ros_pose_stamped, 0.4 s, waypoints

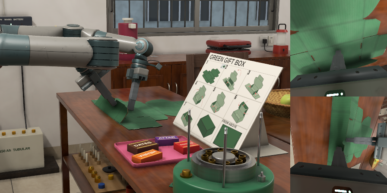R 603 -22 53, 59 2 -81, 81 3 59, 0. L 691 18 18, -27 -18 -94, 4 -98 18, 0. Camera 174 -1673 439, 32 93 -21, 95 -32 0
right_pose: {position: {x: 0.6031, y: -0.0221, z: 0.0533}, orientation: {x: 0.661, y: 0.684, z: 0.223, w: 0.213}}
right_gripper: {position: 0.0000}
left_pose: {position: {x: 0.6906, y: 0.0176, z: 0.0175}, orientation: {x: 0.986, y: 0.008, z: -0.139, w: 0.091}}
left_gripper: {position: 0.0000}

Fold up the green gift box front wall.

right_pose: {position: {x: 0.6322, y: -0.0237, z: 0.0233}, orientation: {x: 0.654, y: 0.676, z: 0.246, w: 0.234}}
right_gripper: {position: 0.0003}
left_pose: {position: {x: 0.6851, y: 0.0163, z: 0.0054}, orientation: {x: 0.985, y: 0.007, z: -0.146, w: 0.088}}
left_gripper: {position: 0.0004}
